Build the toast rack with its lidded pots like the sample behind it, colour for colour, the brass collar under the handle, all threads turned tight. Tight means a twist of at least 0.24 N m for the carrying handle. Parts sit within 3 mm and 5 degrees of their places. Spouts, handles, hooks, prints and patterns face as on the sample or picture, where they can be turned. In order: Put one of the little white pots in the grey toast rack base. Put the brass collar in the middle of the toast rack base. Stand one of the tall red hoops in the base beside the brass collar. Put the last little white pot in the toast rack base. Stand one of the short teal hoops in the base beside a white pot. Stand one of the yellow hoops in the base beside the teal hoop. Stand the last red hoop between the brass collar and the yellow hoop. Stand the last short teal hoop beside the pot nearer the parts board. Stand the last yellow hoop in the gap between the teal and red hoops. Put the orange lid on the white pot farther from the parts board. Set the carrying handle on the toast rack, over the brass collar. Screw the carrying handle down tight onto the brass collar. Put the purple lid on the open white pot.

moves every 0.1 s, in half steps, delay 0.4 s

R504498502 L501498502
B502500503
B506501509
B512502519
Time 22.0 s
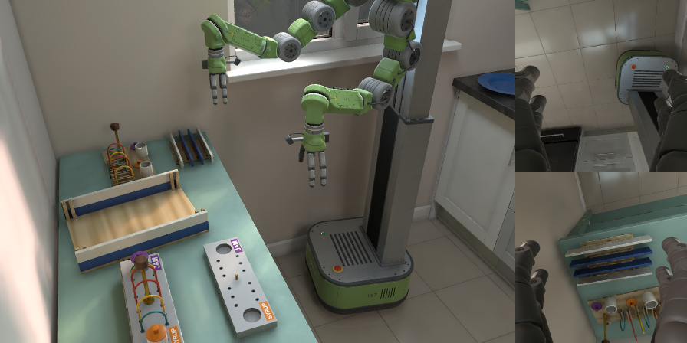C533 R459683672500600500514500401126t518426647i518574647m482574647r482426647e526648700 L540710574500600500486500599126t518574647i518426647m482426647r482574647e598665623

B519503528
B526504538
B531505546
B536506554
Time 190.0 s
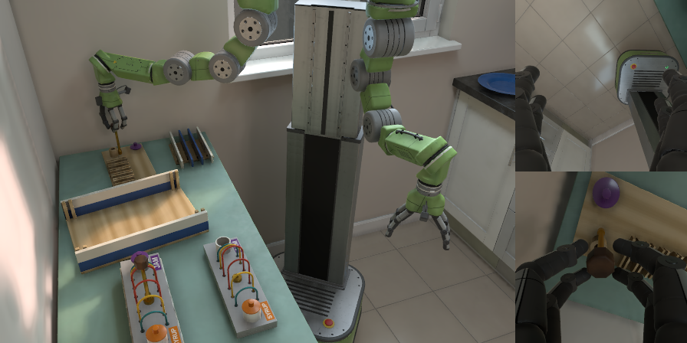C533 R359708656500600500571501430023t518481646i518519646m482519646r482482647e433642633 L603710492500600500407500538126t518574647i518426647m482426647r482574647e590665565

Rt500504500i500496500m500496500r500505500
Rt500504500i500495500m500495500r500501499
Rt500502499i500497499m500497499r500505498
Rt500505497i500491496m500491496r500511495
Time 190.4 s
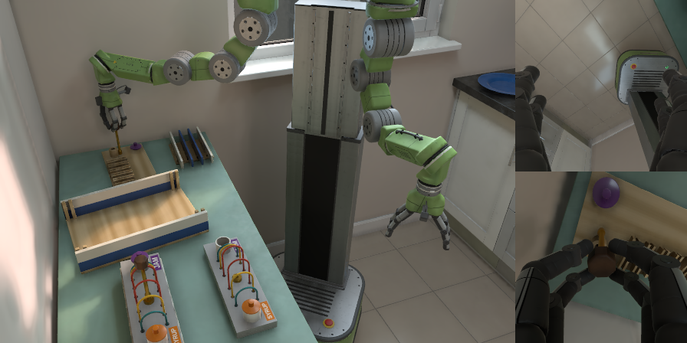C533 R359708656500600500571501430013t518486646i518515646m482515646r482487647e433642633 L603710492500600500407500538126t518574647i518426647m482426647r482574647e590665565

Rt500509496i500486494m500487494r500516493
R503496501
R503484501
R503470501m500488495
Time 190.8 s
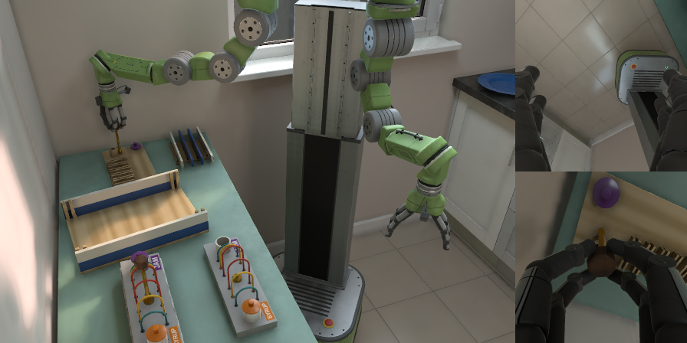C533 R359708656500600500571501430009t519488646i518513646m482512646r482489646e433642633 L603710492500600500407500538126t518574647i518426647m482426647r482574647e590665565

R503462501i500487494
R503464501
R503476501i500486494m500487494r500515494
Rt500508496m500486494r500515493
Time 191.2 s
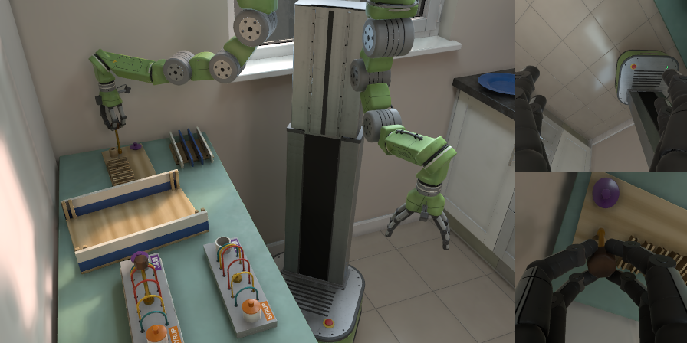C533 R359706656500600501571501430007t519489646i518512646m482512646r482490646e433642633 L603710492500600500407500538126t518574647i518426647m482426647r482574647e590665565

hold
hold
hold
R503496501
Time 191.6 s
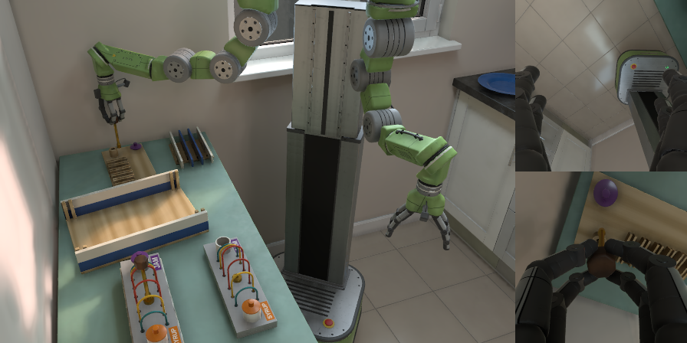C533 R359701656500600500571501430006t519489645i518512646m482511646r482490646e433640633 L603710492500600500407500538126t518574647i518426647m482426647r482574647e590665565

R503494501
hold
hold
hold
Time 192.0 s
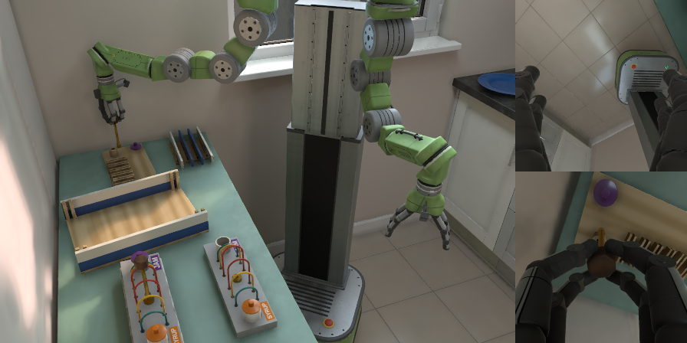C533 R359701656500600500571501430006t519490645i518512646m482511646r482490646e433640633 L603710492500600500407500538126t518574647i518426647m482426647r482574647e590665565

R506480491498496501500
R512462481498490501500
R521456457500482500500
R528458434500472500500
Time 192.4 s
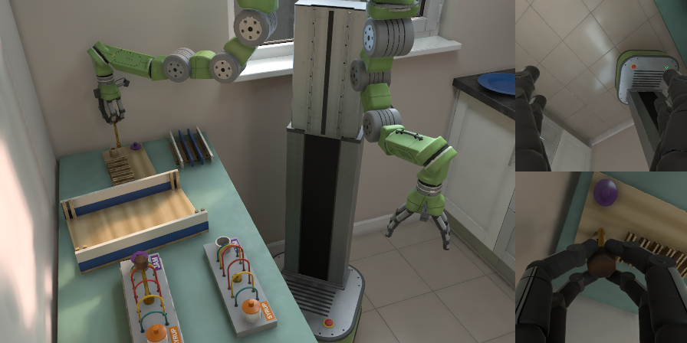C533 R359701656500600500571501430006t519490645i518511646m482511646r482490646e433640633 L603710492500600500407500538126t518574647i518426647m482426647r482574647e590665565

R533466419499464498500
R534474414501462497500
R536482413501462497500
R537484412499462498500
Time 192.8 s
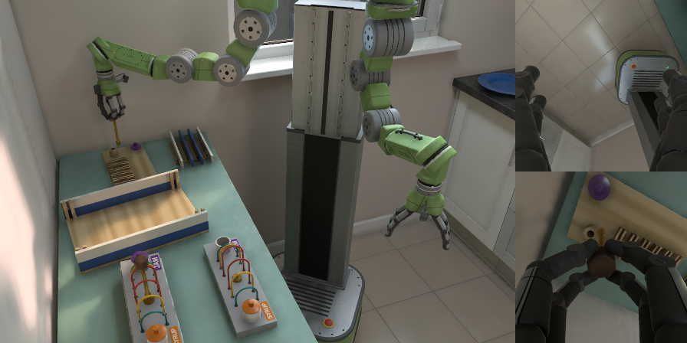C533 R362693648499600500580501440006t519490645i518511646m482511646r482490646e437640628 L603710492500600500407500538126t518574647i518426647m482426647r482574647e590665565

R537486412499462498500
R538488409499462498500
R540488408499462498500
R540488408499462498500
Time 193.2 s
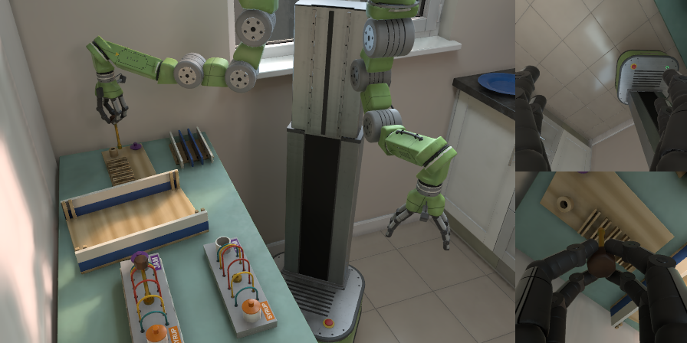C533 R369689629500600500593501464006t519490645i518511646m482511646r482490646e445641619 L603710491500600500407500538126t518574647i518426647m482426647r482574647e590665565

R540490408500462500500
R542490404499462498500
R542490404499462498500
R543492406499462498500
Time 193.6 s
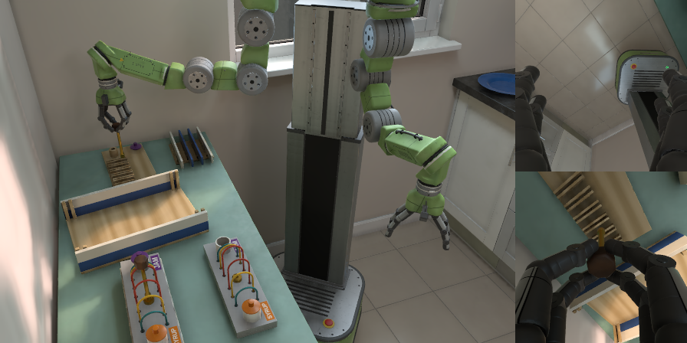C533 R377686609500600501600500492005t519490645i518511646m482511646r482490646e452641611 L603710491500600500407500538126t518574647i518426647m482426647r482574647e590665565

R545494405497462499500
R547494404498462501500
R547494404500464500500
R548496405499464498500
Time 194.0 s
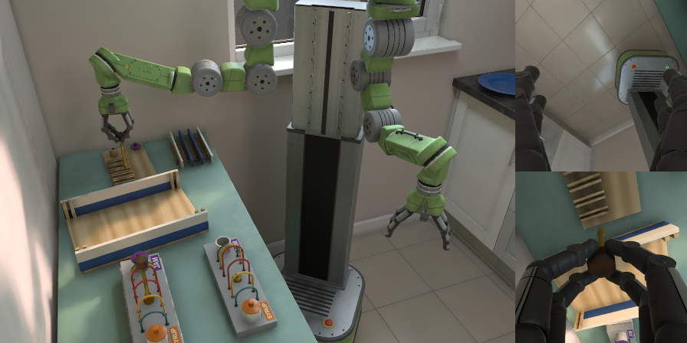C533 R385685588500600501598500520005t519490645i518511646m482511646r482490646e458641604 L603710491500600500407500538126t518574647i518426647m482426647r482574647e590665565

R549494404499462498500
R550496406499462498500e511506465
R552498408498462501500
R553498407498462501500
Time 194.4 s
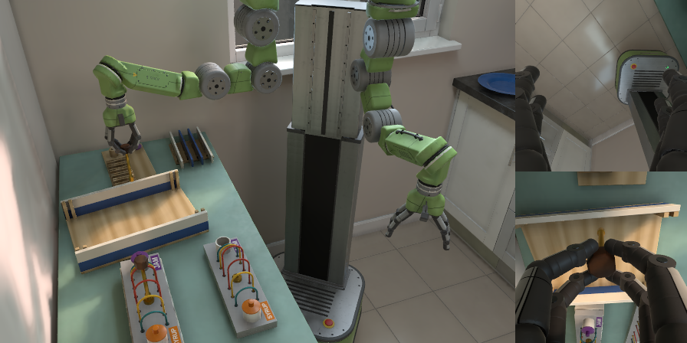C533 R394684566500600501589500546005t519490645i518511646m482511646r482490646e462640597 L603710491500600500407500538126t518574647i518426647m482426647r482574647e590665565

R554496408499462498500
R555498410499464498500
R556498412497464499500
R557498414498462501500
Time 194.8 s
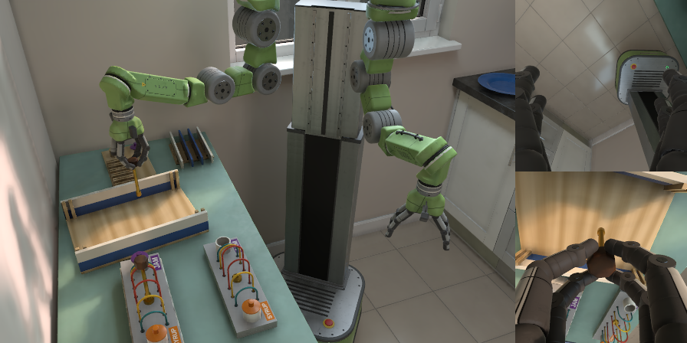C533 R405684546500600501572500570005t519490645i518511646m482511646r482490646e465641589 L603710491500600500407500538126t518574647i518426647m482426647r482574647e590666565

R558498415500462500500
R558498415499462498500
R561498419497464499500
R560500421498464501500
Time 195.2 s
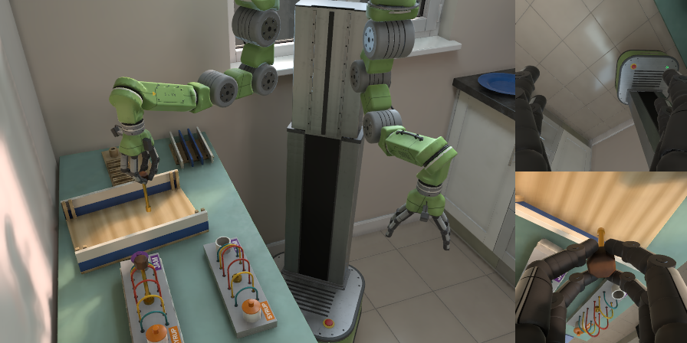C533 R416684526500600501550499587005t519490645i518511646m482511646r482490646e467640580 L603710491500600500407500538126t518574647i518426647m482426647r482574647e590666565

R560500426498462501500
R561500428497462499500e514484454
R563500434497462499500e519484458
R562500441497462499500e520488460
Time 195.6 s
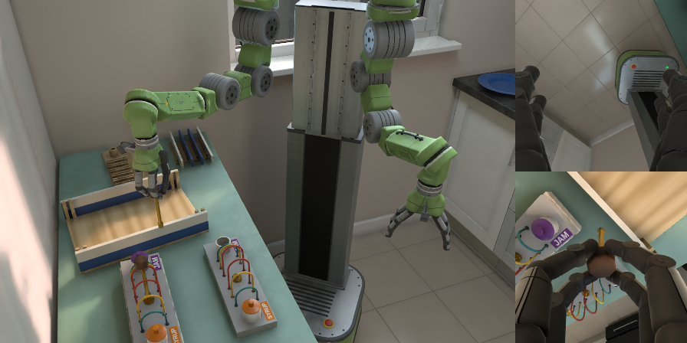C533 R429685507500600502524499597005t519490645i518511646m482511646r482490646e470638570 L603710491500600500407500538126t518574647i518426647m482426647r482574647e590666565

R562502448500464500500e520494464
R564502454498464501500
R564504463497462499500
R564504470499462498500
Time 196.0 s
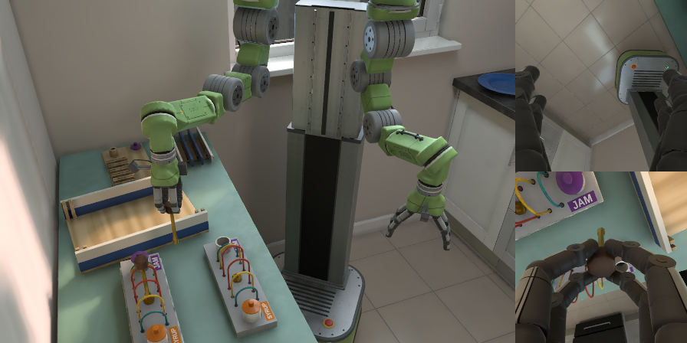C533 R442685492500600501495499600005t519490645i518511646m482511646r482490646e473635561 L603710491500600500407500538126t518574647i518426647m482426647r482574647e590666565

R564506478500462500500
R563506485498464501500
R560508491497466499500
R555508494499470498500
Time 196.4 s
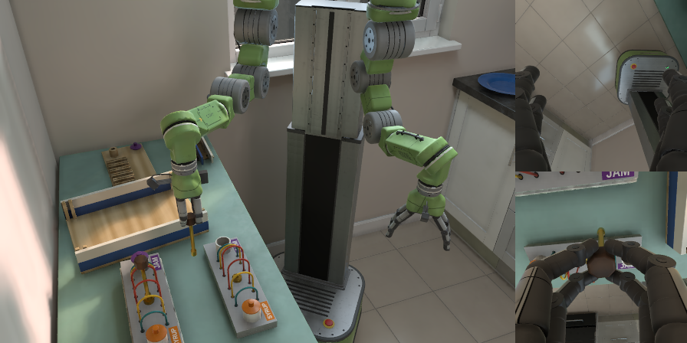C533 R455687483499600501468499595005t519490645i518511646m482511646r482490646e479634555 L603710491500600500407500538126t518574647i518426647m482426647r482574647e590666565

R546508498500474500500
R538510500500478500500
R539514502499476498500
R542522503499476498500
